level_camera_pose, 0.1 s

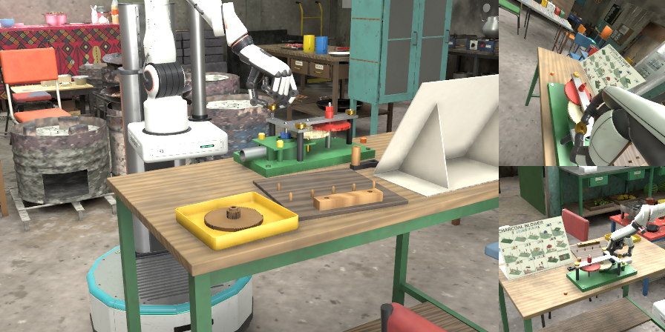R 64 323 1604, 1 100 0, 97 -1 -23, 11, tips 25 43 155, 25 87 156, 9 64 89, -14 61 79, -31 60 72. Base. Camera 440, 0 29 96, 100 1 0
R516581651501600500597499477011t500500500i500500500m500500500r500500500l500500500 B500500500

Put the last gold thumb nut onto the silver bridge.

R515582650499600501597501477000t501507498i501493498l501500500
